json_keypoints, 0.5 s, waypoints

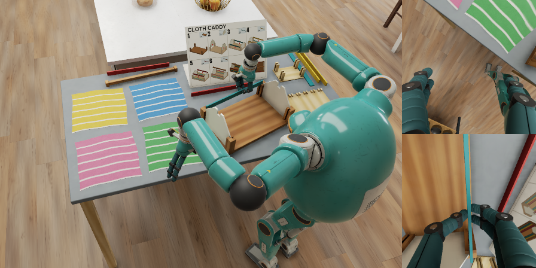R 496 -10 973, 8 -3 -100, 99 -7 8, 0, tips 0 -8 145, 12 9 146, -12 8 146. L 261 497 1073, 1 2 -100, 19 -98 -2, 126, tips 0 75 145, 12 -74 147, -12 -74 147. Base. Camera -293 929 2090, 48 -42 -77, -62 -79 5
{"right": {"points": [486.0, -6.6, 1092.3, 485.8, -9.5, 971.9, 505.6, -10.9, 973.6], "thumb": [0.0, -8.5, 145.1], "index": [11.5, 8.8, 145.9], "middle": [-11.5, 8.5, 146.3]}, "left": {"points": [259.9, 494.6, 1193.4, 274.9, 425.2, 1072.2, 247.6, 568.7, 1074.7], "thumb": [0.0, 75.2, 145.2], "index": [11.5, -74.1, 146.5], "middle": [-11.5, -74.1, 146.5]}, "base": [0.0, 0.0, 0.000]}

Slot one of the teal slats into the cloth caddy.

{"right": {"points": [484.7, -10.3, 1084.3, 485.4, -10.7, 963.8, 505.4, -12.2, 965.6], "thumb": [0.0, 13.5, 133.0], "index": [11.5, -9.1, 136.9], "middle": [-11.5, -9.2, 137.6]}, "left": {"points": [259.9, 494.5, 1193.2, 274.9, 425.1, 1071.9, 247.6, 568.6, 1074.5], "thumb": [0.0, 75.5, 145.1]}, "base": [0.0, 0.2, 0.000]}
